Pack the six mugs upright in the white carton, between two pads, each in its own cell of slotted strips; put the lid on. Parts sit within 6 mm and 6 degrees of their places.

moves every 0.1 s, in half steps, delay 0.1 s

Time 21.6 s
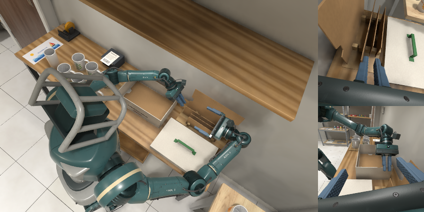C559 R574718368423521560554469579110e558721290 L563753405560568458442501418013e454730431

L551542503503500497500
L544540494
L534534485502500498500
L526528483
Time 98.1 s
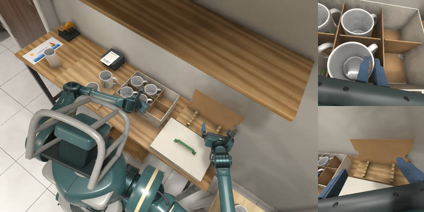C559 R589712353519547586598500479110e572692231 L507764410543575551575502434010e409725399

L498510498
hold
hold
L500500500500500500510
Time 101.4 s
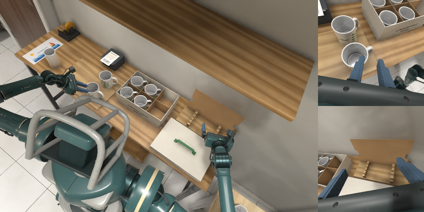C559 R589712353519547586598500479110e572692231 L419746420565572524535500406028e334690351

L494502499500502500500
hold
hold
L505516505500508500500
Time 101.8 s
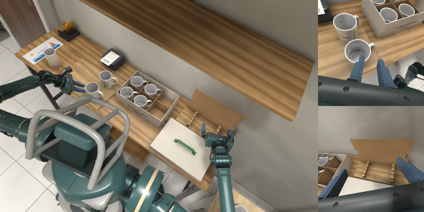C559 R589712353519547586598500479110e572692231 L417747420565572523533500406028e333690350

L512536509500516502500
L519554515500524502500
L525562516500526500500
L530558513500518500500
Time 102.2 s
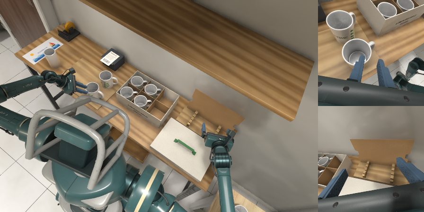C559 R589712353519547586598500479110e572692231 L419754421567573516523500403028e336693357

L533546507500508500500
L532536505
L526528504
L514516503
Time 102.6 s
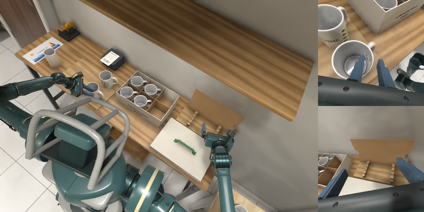C559 R589712353519547586598500479110e572692231 L426764424568572509514500401028e340698366

hold
hold
L500498500500500500472
hold
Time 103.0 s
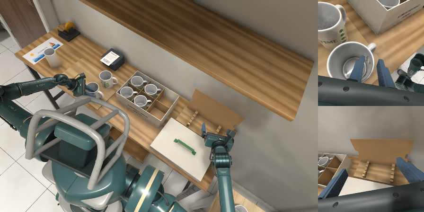C559 R589712353519547586598500479110e572692231 L428766424568572510514500401028e341699368

hold
hold
hold
hold
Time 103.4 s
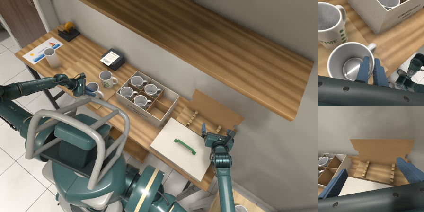C559 R589712353519547586598500479110e572692231 L428766424568572510514500401011e341699368

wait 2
L500478500
L500454500
L500424500
L500404500
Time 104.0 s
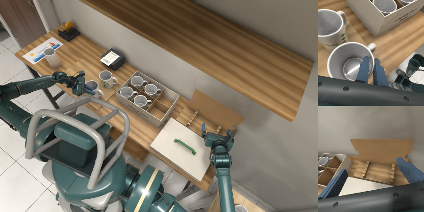C559 R589712353519547586598500479110e572692231 L428760424568573509514499401011e340698367

L500394500
L504396501
L523402499502498498500
L546420494502494498500
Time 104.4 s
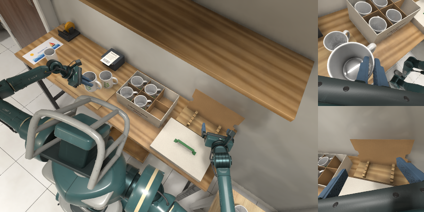C559 R589712353519547586598500479110e572692231 L429737424568573510515499401011e339695364

L574452488500488498500
L593480486500484500500
L602496484500484500500e543516563
L604498484500484498500e553508567
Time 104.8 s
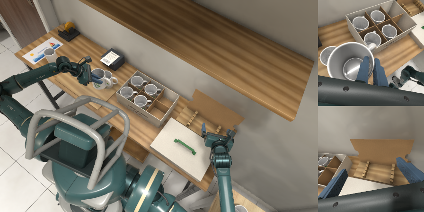C559 R589712353519547586598500479110e572692231 L449729421566573517525500403011e346699375

L602500484500482498500e561510567
L600500482500482498500
L602500482500484498500
L602498484500484500500
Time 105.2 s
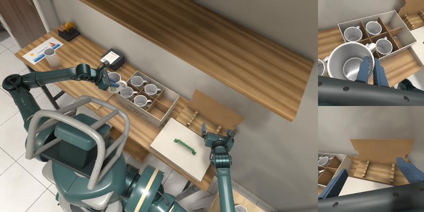C559 R589712353519547586598500479110e572692231 L468729417564573525536500407011e357700387

L600500485500482500500
L602500484502482500500
L602500484502482500500e616500542
L600498482500484498500e616496530
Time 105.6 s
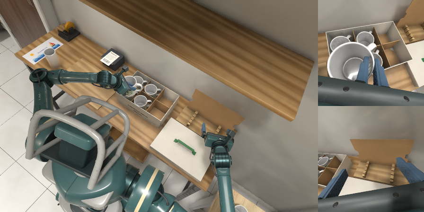C559 R589712353519547586598500478110e573692231 L491730414559573533548500412011e380703400

L600498482500484498500e618496520
L600500484500482500500
L600500485500482500500
L600500484502484500500
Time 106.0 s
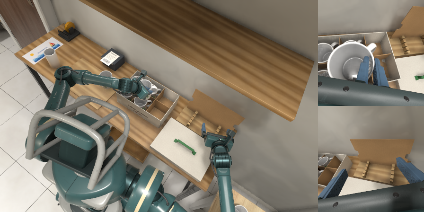C559 R589712353519547586598500478110e573692231 L513730411555573541560500420011e406702405

L596500483502484500500
L585500486500484500500
L566498490500488500500
L543498493
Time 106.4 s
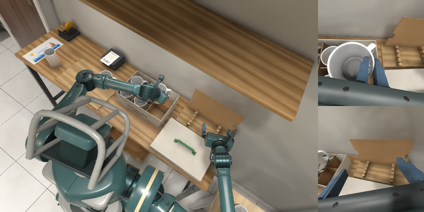C559 R589712353519547586598500478110e573692231 L533730407549573547569500427011e431702401

L519498498502498500500
hold
hold
hold
hold
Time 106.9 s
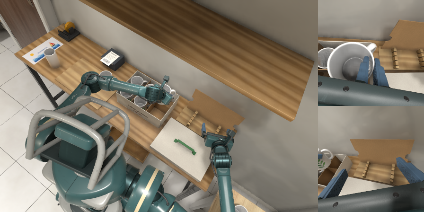C559 R589712353519547586598500479110e573692231 L537730406548573548570501429011e438701399

L511500515
L526504532
L535508545500500502500
L538512550
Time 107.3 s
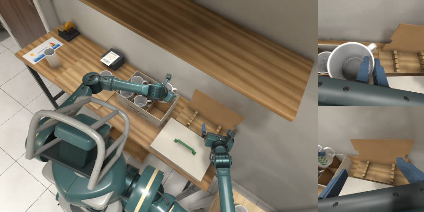C559 R589712353519547586598500479110e573692231 L542732412548574548570501429011e441701397

L527528537
L512550519
L501562506
L494566499
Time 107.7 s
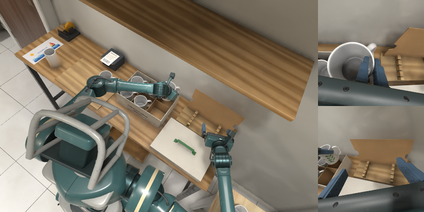C559 R589712353519547586598500479110e573692231 L546740418548574548570501429011e444704395

L491566496500500502500
L491562496
L492562498
L495564497
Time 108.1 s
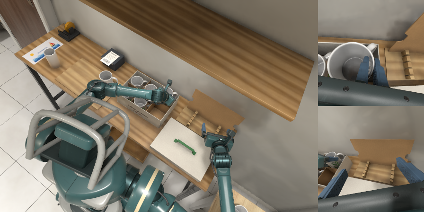C559 R589712353519547586598500479110e573692231 L544754417548574547570501429011e442711395

L497550497e501520494
L498534498e501510496
L500522500
L498518500
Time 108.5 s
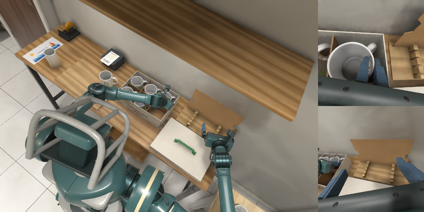C559 R589712353519547586598500479110e573692231 L544765417547574548570501429011e442717394

hold
hold
L500498500
hold
L500500500500500500510
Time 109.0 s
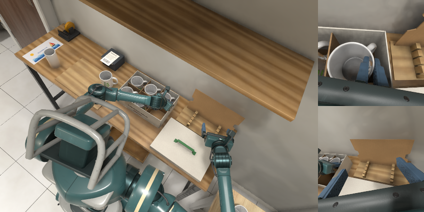C559 R589712353519547586598500479110e572692231 L544766417547574548570501429011e442718393

L500500498500500500506
hold
hold
hold
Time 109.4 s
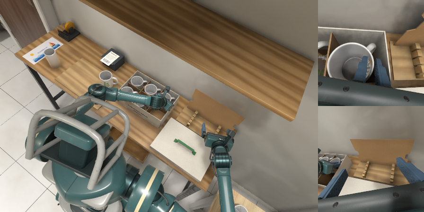C559 R589712353519547586598500479110e572692231 L544766417548574548570501429017e442718393

hold
L500478500
L498454502
L493430503
L484420507500502500500
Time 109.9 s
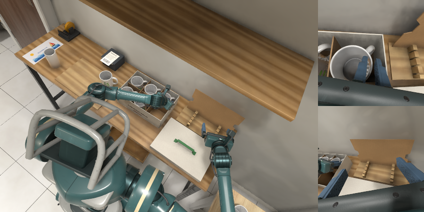C559 R589712353519547586598500479110e572692231 L543760417548574548570501429017e441714395

L454432512500506500500
L424456520500508500500
L406472524500510500500
L404478526500510500500
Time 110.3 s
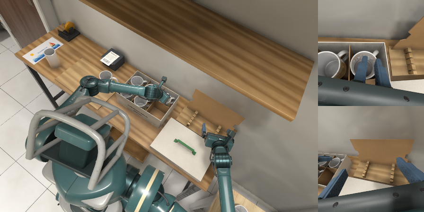C559 R589712353519547586598500479110e572692231 L534747420550574546567501426017e431709400

L404480526500510500500e393482519
L404482524500512500500e393480511
L402484525498512502500e397492502
L404488524498512502500e397494493
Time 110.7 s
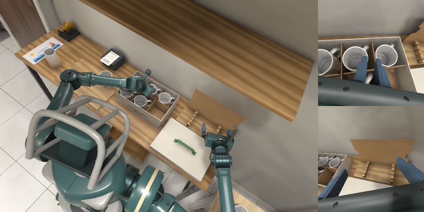C559 R589712353519547586598500479110e572692231 L513743425553573542561501421017e408706404

L402492525500512500500e399494485
L402494525500510500500e396488479
L402500525500510500500
L404502526500512500511
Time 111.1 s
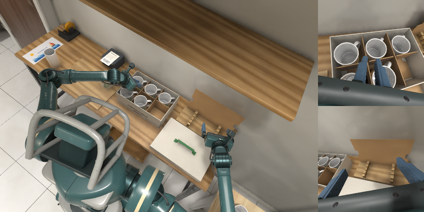C559 R589712353519547586598500479110e572692231 L489740431557574536553500415017e380704400

L403506523500512502500
L402510525500510502500
L404512524498510500500
L402514525498510500500
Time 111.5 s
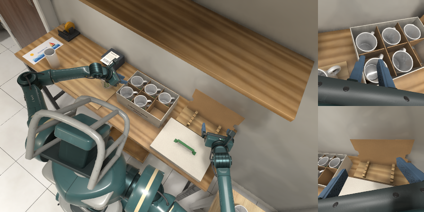C559 R589712353519547586598500479110e572692231 L471741436559574532547501412028e366703393

L404514526500512500500
L404514526502512502500
L408512525500510502500
L416512520500510500500
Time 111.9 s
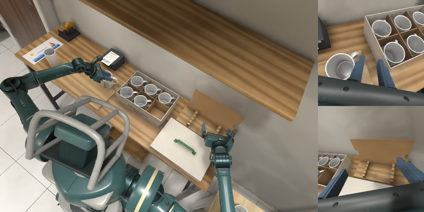C559 R589712353519547586598500479110e572692231 L449744441562574526539500408028e353702383

L435510516500508500500
L459506511
L480504506500502502500
hold
